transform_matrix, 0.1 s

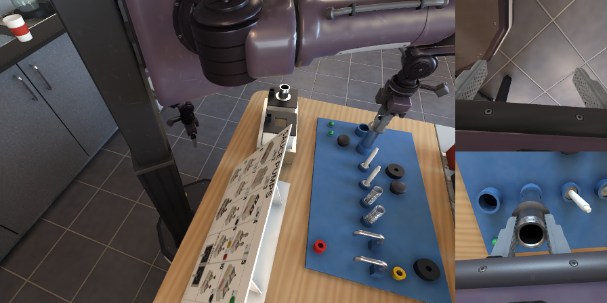R 576 -192 925, 0 0 -100, -61 -79 0, 33. L 60 330 544, 0 0 -100, 0 100 0, 110. Base. Camera -48 -532 1478, 20 59 -78, 93 -36 -3
right matrix: 0.794 -0.608 -0.001 0.576 -0.608 -0.794 -0.005 -0.192 0.002 0.004 -1.000 0.925; gripper: 0.033
left matrix: -1.000 0.000 -0.002 0.060 0.000 1.000 0.000 0.330 0.002 0.000 -1.000 0.544; gripper: 0.110
base: 0.000 0.000 0.000

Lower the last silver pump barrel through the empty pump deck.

right matrix: 0.794 -0.608 0.002 0.576 -0.608 -0.794 -0.003 -0.191 0.003 0.001 -1.000 0.930; gripper: 0.029
left matrix: -1.000 0.000 -0.001 0.060 0.000 1.000 0.000 0.330 0.001 0.000 -1.000 0.544
